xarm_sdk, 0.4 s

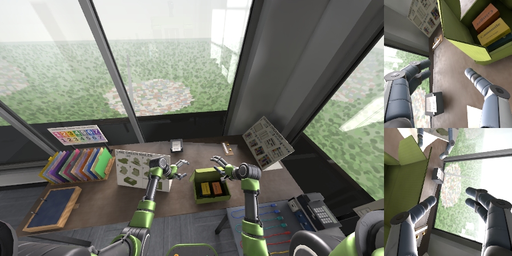R 535 -152 322, 68 64 -36, 26 25 93, 56, tips 0 -32 145, 12 41 147, -12 41 146. L 566 33 214, 46 -72 -51, -62 16 -77, 66, tips 0 42 146, 12 -40 146, -12 -41 146. Base. Camera 110 -2 1031, 73 -2 -68, -2 -100 0
right.set_servo_cartesian([534.6, -152.3, 322.3, 111.0, 0.2, 133.2])
right.set_gripper_position(377)
right.move_thumb(0.0, -31.7, 144.5)
right.move_index(11.5, 41.5, 146.7)
right.move_middle(-11.5, 41.1, 146.2)
left.set_servo_cartesian([565.6, 32.8, 214.1, -123.6, -21.9, -133.6])
left.set_gripper_position(443)
left.move_thumb(0.0, 42.3, 145.6)
left.move_index(11.5, -40.4, 146.5)
left.move_middle(-11.5, -40.8, 146.5)
base.move(0.0, 0.0, 0.0)

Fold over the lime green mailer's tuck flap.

right.set_servo_cartesian([526.3, -150.1, 262.1, 113.1, 0.1, 138.0])
right.set_gripper_position(523)
right.move_thumb(0.0, -53.9, 145.3)
right.move_index(11.5, 41.2, 146.7)
right.move_middle(-11.5, 41.5, 146.7)
left.set_servo_cartesian([568.5, 32.8, 213.1, -123.7, -22.0, -133.6])
left.set_gripper_position(441)
left.move_thumb(0.0, 42.2, 145.6)
left.move_index(11.5, -40.7, 146.5)
left.move_middle(-11.5, -41.0, 146.5)
base.move(0.1, 0.0, 0.0)
